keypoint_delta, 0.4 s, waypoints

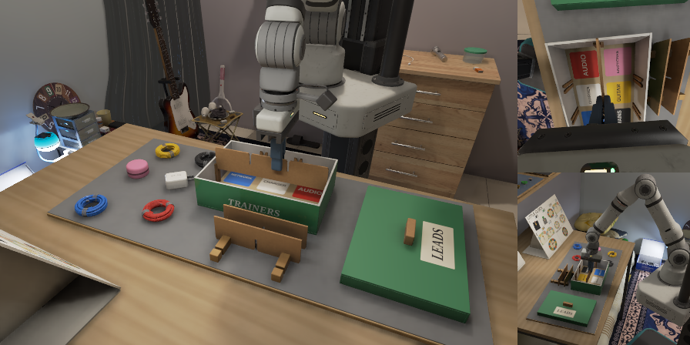R 36 361 594, 0 100 0, -37 0 -93, 2. Camera 456, 0 54 84, 100 1 0

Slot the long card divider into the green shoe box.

R500532501499500495503500503
